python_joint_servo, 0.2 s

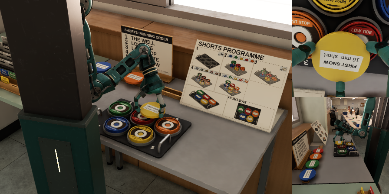R joints 36 -2 115 -43 -110 -102, 260 -218 68, 1 0 -100, 65 76 1, 99, tips 0 -58 153, 51 29 153, -49 28 153. Torso joints 718. Base. Camera -1024 -560 954, 81 24 -53, 26 -96 -2
arm.servo_j([0.631, -0.035, 2.005, -0.745, -1.917, -1.779])
arm.gripper.move(0.099)
arm.move_thumb(0.000, -0.058, 0.153)
arm.move_index(0.051, 0.029, 0.153)
arm.move_middle(-0.049, 0.028, 0.153)
torso.move(0.718)
base.move(0.000, 0.000, 0.000)

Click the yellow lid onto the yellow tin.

arm.servo_j([0.745, -0.176, 2.144, -0.728, -1.836, -1.869])
arm.gripper.move(0.084)
arm.move_thumb(0.000, -0.026, 0.147)
arm.move_index(0.009, 0.002, 0.140)
arm.move_middle(-0.009, 0.004, 0.142)
